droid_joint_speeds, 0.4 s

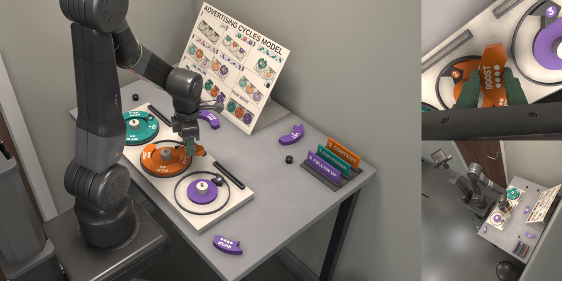R joints -20 20 119 -1 41 49, 364 39 94, 0 -1 -100, -48 -88 1, 30. Torso joints 468. Base. Camera -210 -767 1040, 46 57 -68, 77 -63 0

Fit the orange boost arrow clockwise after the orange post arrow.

[-0.64, 0.11, -0.14, -0.01, 0.02, 0.95, 0.81, 0.000, 0.000, 0.000, 0.000]
